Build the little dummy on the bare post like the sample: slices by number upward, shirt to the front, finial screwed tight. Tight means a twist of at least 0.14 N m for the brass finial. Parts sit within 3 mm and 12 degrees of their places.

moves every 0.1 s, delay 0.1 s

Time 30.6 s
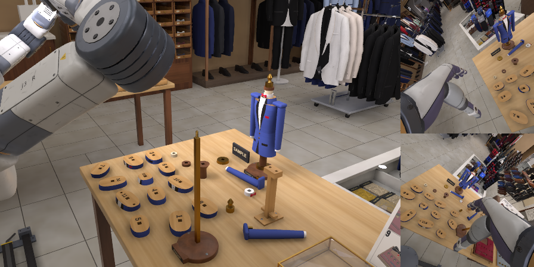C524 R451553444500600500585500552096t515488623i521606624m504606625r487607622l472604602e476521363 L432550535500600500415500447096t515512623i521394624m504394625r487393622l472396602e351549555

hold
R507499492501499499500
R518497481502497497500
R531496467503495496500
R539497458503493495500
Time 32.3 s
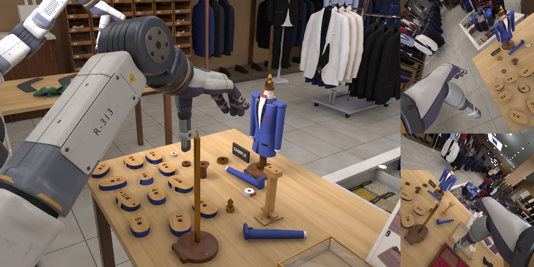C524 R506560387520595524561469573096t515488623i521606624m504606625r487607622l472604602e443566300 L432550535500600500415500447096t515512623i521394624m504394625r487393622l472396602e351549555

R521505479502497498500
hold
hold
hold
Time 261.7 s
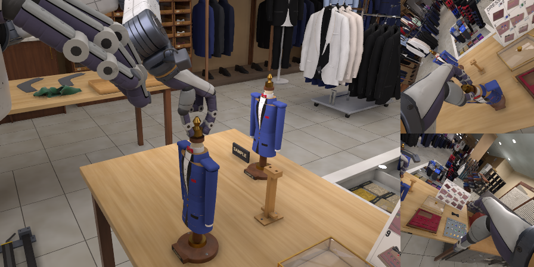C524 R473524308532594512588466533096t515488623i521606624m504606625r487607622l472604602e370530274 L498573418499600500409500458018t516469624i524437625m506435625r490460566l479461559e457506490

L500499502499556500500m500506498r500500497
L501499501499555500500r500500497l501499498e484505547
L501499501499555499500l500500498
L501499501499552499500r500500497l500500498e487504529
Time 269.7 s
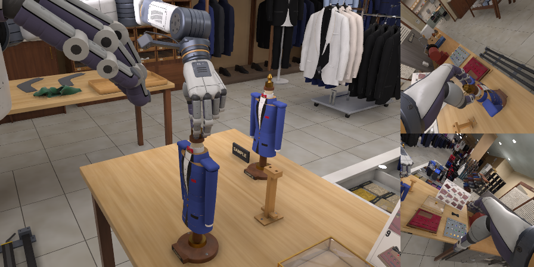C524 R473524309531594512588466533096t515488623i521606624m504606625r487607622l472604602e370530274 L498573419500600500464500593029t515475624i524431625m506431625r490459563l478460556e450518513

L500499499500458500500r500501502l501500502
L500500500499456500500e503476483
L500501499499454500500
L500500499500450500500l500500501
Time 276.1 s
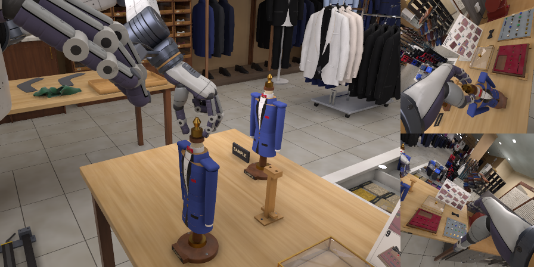C524 R473524309531594512588466533096t515488623i521606624m504606625r487607622l472604602e370529274 L498573419500600499400500503029t515476625i524431625m507431625r490460566l479461560e454503497

L500500499501444501500
L500501500501444501500e510503450
L500501500500444501500
L499501500501451501500t500494500i500505500m500505500
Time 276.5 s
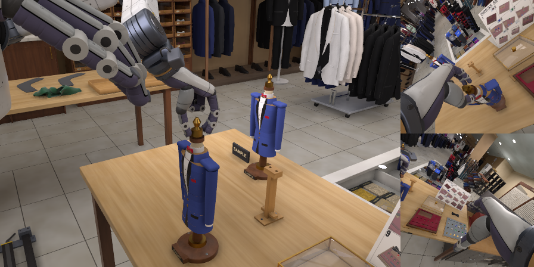C524 R473524308531594512588466533096t515488623i521606624m504606625r487607622l472604602e370529274 L498573419501600499424500435029t515476625i524431625m507431625r490460566l479461560e458504479

hold
L499500500501494501500t500494500i500506500m500505500
L499500500500512501500t500498499i500501500m500501500
L499500500500524500500t500495498i499502499m500502499r500500499l500500499e497492516
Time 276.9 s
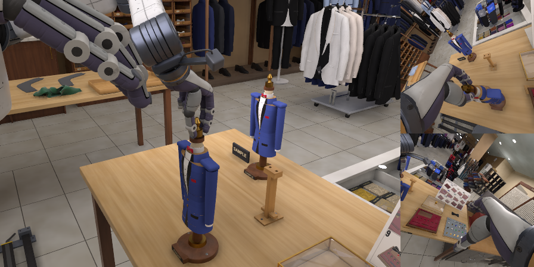C524 R474524308531594512588466533096t515488623i521606624m504606625r487607622l472604602e370529274 L498573419500600500449500414020t515470625i524436626m507435625r490460566l479461560e459506473

L499500500500538500500t500495498r500500497l501500497
L500500500500548500500t500495499i500502499m500503499
L499500501500553500500t499494499i500503500m500504499r500500497l501500497e491495547
L499500502500555500500t499493499i500503500r500500497l500500498
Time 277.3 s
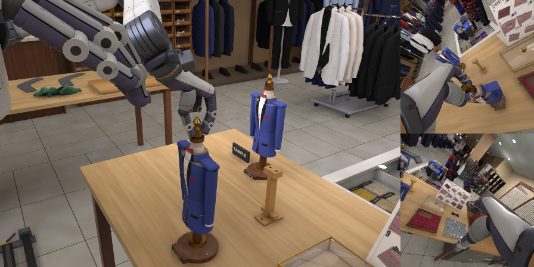C524 R473524308531594512588466533096t515488623i521606624m504606625r487607622l472604602e370530274 L498573418500600500417500444017t516469624i523438625m507436625r490460563l479461557e458504483

L499500502500556500500t499492498i499503499m499505498r500500497l500500498e486500551
L500500502499556500500t498491497r500500497l500500498
L501500502499554500500t498490497i499504499m500506498r500500497l500499498
L501500502499552500500t498489497l500499498e487508534
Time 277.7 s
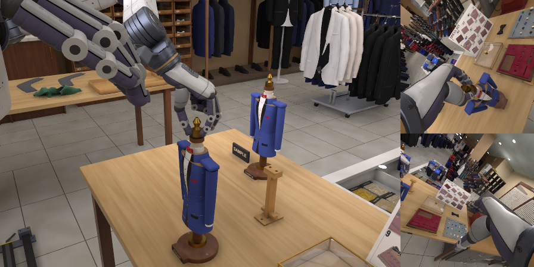C524 R473524308532594512588466533096t515488623i521606624m504606625r487607622l472604602e370529274 L497574419500600500403499523015t517468624i523439625m506436625r490460560l479461554e452505505

L502499502499547500500t498490497i500504499r500499498l500499498e489503524
L502499501499543500500
L502500501499540500500t497490497l500499499
L503500501499539499500r499499499l500499499
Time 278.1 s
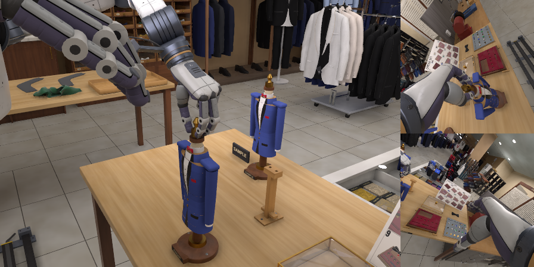C524 R473524309532594512588466533096t515488623i521606624m504606625r487607622l472604602e370530274 L497573419499600501429499570015t517468624i524439625m507436625r490460557l478459552e449506510

L503499500499540500500e506546504
L503499500500543500500e510556495
L503500501499548501500r500498499
L503500500499553500500
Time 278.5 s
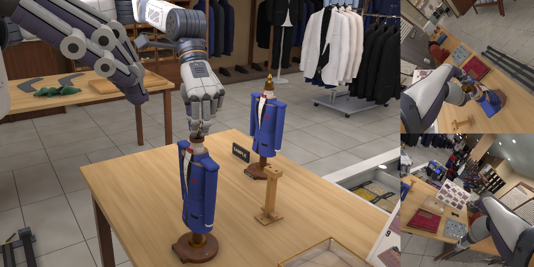C524 R473524309532594512588466533096t515488623i521606624m504606625r487607622l472604602e370529274 L497573419500600501481499598015t517469624i524440625m507437625r490459556l478458551e452525510

L503500500499556500500
L503500499500557500500
L503500499500557501500e518499444
L503500498500544501500t498495499i499502500m500503499
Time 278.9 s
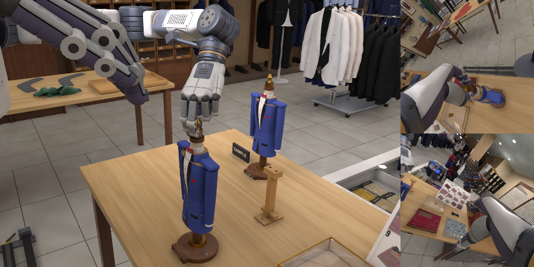C524 R473524309532594512588466533096t515488623i521606624m504606625r487607622l472604602e370529274 L497574420501600500551499586015t517468624i524439625m507436625r490457556l478458551e458530494

L502499498500521501500t500501500i500501500m500501500
L501499498500499500500t500503500i500498500m500498500e501496499
L501500499500485500500t498504500i500496500m500496500e497498514
L501500499500472500500t498505500i500494500m500494500r500501502l500501501
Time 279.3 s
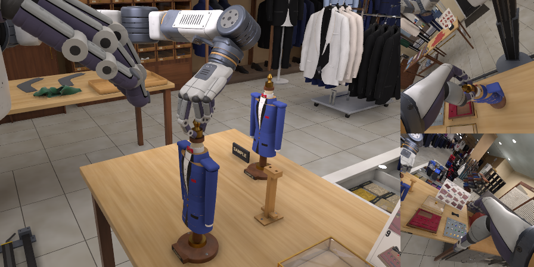C524 R473524308531594512588466533096t515488623i521606624m504606625r487607622l472604602e370529274 L498573419501600500569500572020t518471625i524437625m507435625r490457556l478458551e459528491

L500501500500459501500t498505500i500494500m500496500r500503503l501503503e488498540
L499500500500449500500t498503500i500496500r500502506l501502505
L499499501499445500500t499501500r500501504l500501503
L499499500499446500500l500500502e482480538
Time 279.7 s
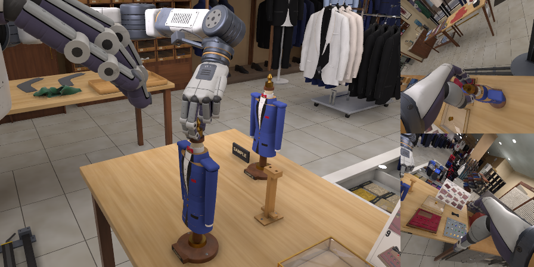C524 R474524308531594512588466533096t515488623i521606624m504606625r487607622l472604602e370529274 L498574419500600501523499597030t516476624i524431625m507431625r490460561l479461555e454527506

L499499500499450500500r500500502l500500502e485469527
L499499499499454500500
L499499499499457500500r500500502l501500502e491463507
L499500499499458500500r500500502l501500502
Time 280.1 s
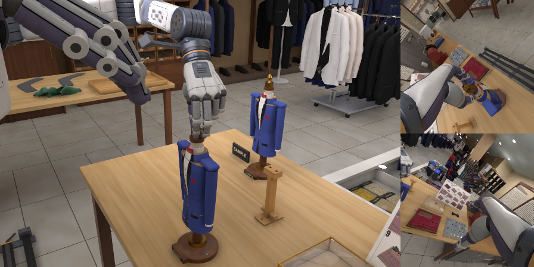C524 R473524309532594512588466533096t515488623i521606624m504606625r487607622l472604602e370529274 L498573419500600500459500591030t515476625i524431625m507431625r490460563l478461557e450515513

L500500500500459500500r500500502e498466490
L500500500500457500500r500500502l500500502
L500500499500456500500l500500501
L500500499500452500500e509487473
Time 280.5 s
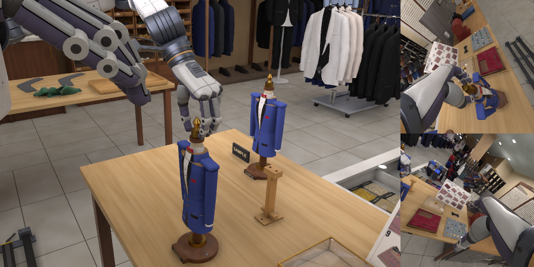C524 R473524309532594512588466533096t515488623i521606624m504606625r487607622l472604602e370529274 L497573419500600500417500556030t515476625i524431625m507431625r490460565l479461559e450505508

L501500499500448500500
L501500499500445500500
L501500499500444500500e514494450
L501500499501444500500
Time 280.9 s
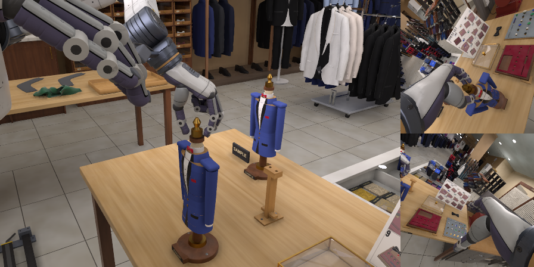C524 R473524309531594512588466533096t515488623i521606624m504606625r487607622l472604602e370529274 L498573419500600499400500501030t515476625i524431625m507431625r490460566l479461560e453502498

L500500500501444501500
L499501499501444501500e509507451
L499501499501445501500
L499500499501460501500
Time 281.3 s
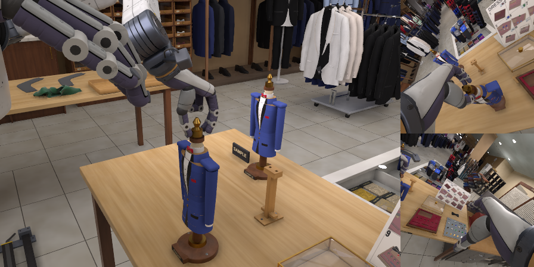C524 R473524308531594512588466533096t515488623i521606624m504606625r487607622l472604602e370529274 L498573419501600499431500428030t515476625i524431625m507431625r490460566l479461560e458503475

L499500499500480501500
hold
hold
hold
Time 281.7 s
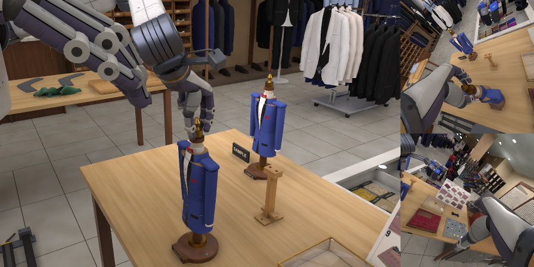C524 R473524308531594512588466533096t515488623i521606624m504606625r487607622l472604602e370529274 L498573419501600500453500412030t515476625i524431625m507431625r490460566l479461560e459505472

hold
L500501500500503500500t500496500i500504500m499504500
L500501500500507500500t500495500i500505500m499505500
L500500501500514500500t499495500i500505500m500505500
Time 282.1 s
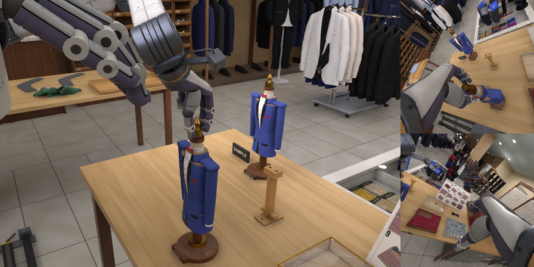C524 R473524308531594512588466533096t515488623i521606624m504606625r487607622l472604602e370529274 L498574419500600500450500413026t516474625i524433625m506433625r490460566l479461560e459505473

L500499501500521500500t499495500i500505500m500505500
L500500500500534500500t500497499i499502499m500502499e495490524
L500500500500546500500t501493498i499502499m500503498r500500498l500500498
L499500500500553500500t501488496i499504498m500504497r500500497l501500497
